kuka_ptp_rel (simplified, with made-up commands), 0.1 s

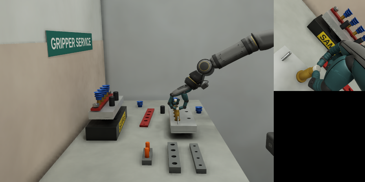R joints 26 15 14 104 15 22 -26, 558 -81 106, 8 0 -100, 100 0 8, 4, tips 14 26 91, 15 49 92, 6 37 57. Torso joints 488. Base. Camera 626 1023 413, 9 -98 -20, -100 -9 -3

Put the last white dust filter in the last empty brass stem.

PTP_REL {A1 -0.01, A2 0.07, A3 -0.03, A4 -0.16, A5 -0.04, A6 0.10, A7 0.02}
GRIP(6.7)
SET_thumb({thumb_x -0.1, thumb_y -1.0, thumb_z 0.3})
SET_index({index_x 0.0, index_y 1.2, index_z 0.1})
